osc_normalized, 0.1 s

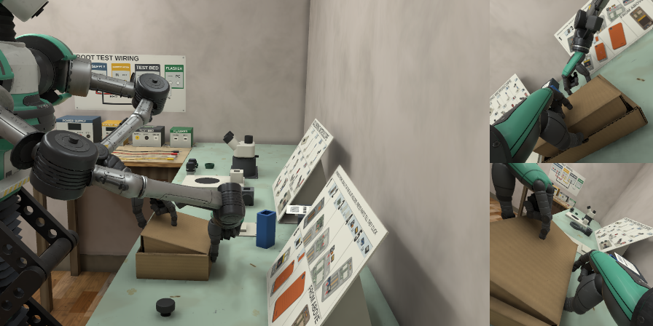R 512 -35 826, -14 25 -96, 2 97 25, 36, tips 13 12 124, 15 82 125, 7 44 73, -10 40 65, -21 40 58. L 380 -3 868, 30 -1 -95, -95 3 -30, 34, tips 15 -12 125, 15 -80 126, 6 -44 74, -10 -41 65, -22 -40 59. Base. Camera 578 -1172 1285, 0 98 -22, 100 0 2

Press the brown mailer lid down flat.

[0.000, 0.000, 0.000, 0.000, 0.000, 0.000, 0.22, 0.000, 0.000, 0.000, 0.000, 0.000, 0.000, 0.000, 0.000, 0.000, 0.000, 0.000, 0.000, 0.000, 0.000, 0.000, -0.002, 0.002, -0.004, 0.006, 0.034, 0.009, 0.39, 0.000, 0.043, 0.000, 0.000, -0.037, -0.005, 0.000, 0.000, 0.000, 0.000, 0.000, 0.000, 0.000, 0.000, 0.000, 0.000, 0.000, 0.000]
